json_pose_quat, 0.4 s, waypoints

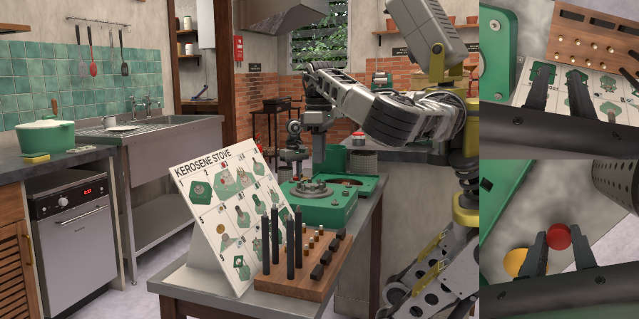R 572 -226 792, 0 0 -100, 60 80 0, 29. L 318 312 995, 0 0 -100, 0 100 0, 24. Base. Camera 35 1324 1207, 44 -87 -20, -90 -44 -4
{"right": {"position": [0.572, -0.226, 0.792], "rotation": [0.001, -0.318, -0.948, 0.001], "gripper": 0.029}, "left": {"position": [0.318, 0.312, 0.995], "rotation": [0.001, 0.000, -1.000, 0.001], "gripper": 0.024}, "base": [0.000, 0.000, 0.000]}

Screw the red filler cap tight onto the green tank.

{"right": {"position": [0.529, -0.200, 0.836], "rotation": [0.003, -0.179, -0.984, -0.001], "gripper": 0.019}}
